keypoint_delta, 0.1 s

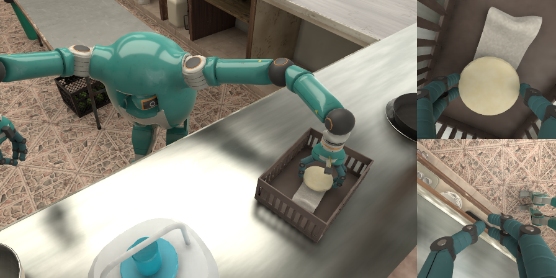R -564 677 583, 0 100 1, 19 -1 98, 3, tips 0 -10 145, 12 10 147, -12 9 147. L 353 771 586, 3 100 -2, -94 4 34, 88, tips 0 58 145, 12 -47 147, -12 -48 147. Camera 816, 0 71 70, 100 0 0

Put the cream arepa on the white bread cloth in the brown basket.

R500500500498500496500500505t500500500i500500500m500500500 L500508500514499495486500505t500486501i500509500m500509500
